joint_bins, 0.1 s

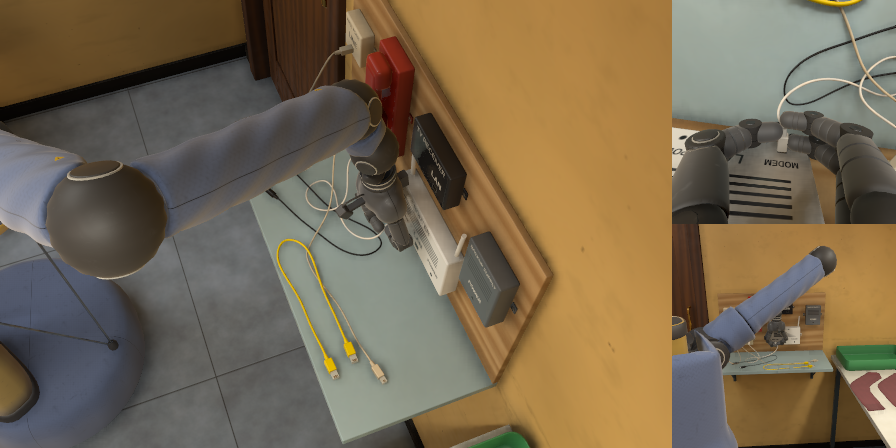R joints 8 121 -28 110 -54 17 41, 518 -785 69, 15 -6 -99, 39 92 1, 0, tips 0 -13 157, 15 5 159, -15 14 160. Torso joints 567. Base. Camera -101 -1177 1238, 41 34 -85, 64 -77 0

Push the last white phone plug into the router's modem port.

127 128 129 127 128 128 128 0 128 129 127 128 127 128 128 127 127 128 128 128 128
